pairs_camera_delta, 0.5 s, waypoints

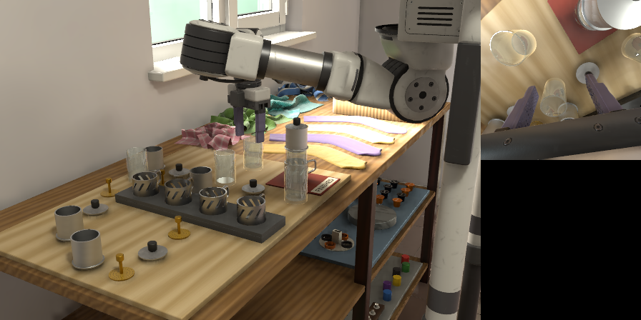R 23 -64 1391, 3 95 32, 61 24 -76, 70. Base. Camera 540, -2 -94 -33

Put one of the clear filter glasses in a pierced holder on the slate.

position x=+0 y=-35 z=+88 rotation rx=+0.2 ry=-0.2 rz=+0.6
